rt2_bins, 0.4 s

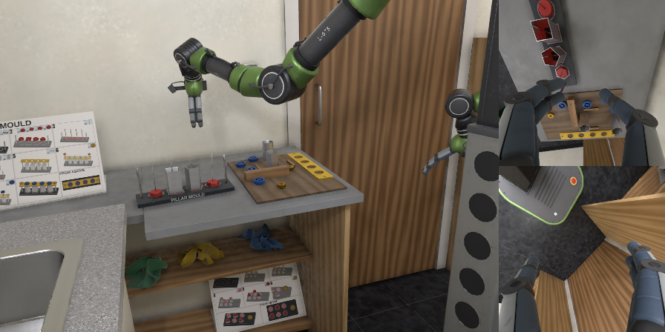R 180 -159 904, 26 16 -95, 72 62 30, 126, tips 0 -75 146, 12 74 147, -12 74 147. L 686 476 1090, -1 1 -100, 93 -36 -1, 51, tips 0 35 146, 12 -33 146, -12 -33 146. Base. Camera -605 881 1384, 86 -39 -33, -43 -90 -6

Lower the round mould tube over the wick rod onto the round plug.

0 128 126 128 129 128 128 0 128 128 128 128 128 128 128 128 128 128 126 129 129 128 128 150 128 128 128 128 128 128 128 128 128 131 156 109
